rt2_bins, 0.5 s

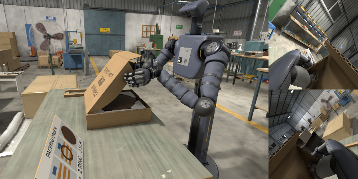R 576 -96 252, 99 4 -10, 5 -100 6, 0, tips 16 39 122, 21 53 125, 5 51 125, -13 59 120, -28 65 108. L 583 213 253, 99 -9 -9, -9 -99 -6, 0, tips 16 -42 122, 20 -56 124, 4 -54 126, -12 -58 120, -27 -77 109. Base. Camera 804 960 428, -32 -90 -30, -94 33 3

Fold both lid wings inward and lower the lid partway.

0 98 128 86 122 122 127 255 128 128 128 128 128 128 128 128 128 128 128 128 128 128 128 98 130 86 134 122 130 255 128 128 128 128 128 128 128 128 128 128 128 128 128 128 128 128 128 128
